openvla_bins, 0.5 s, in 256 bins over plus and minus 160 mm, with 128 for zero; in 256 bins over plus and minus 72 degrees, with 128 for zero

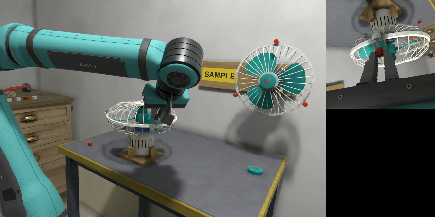R -18 14 642, -25 47 84, -96 1 -29, 13. Camera 1185, 6 -98 -20

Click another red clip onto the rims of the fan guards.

129 133 128 126 129 128 1
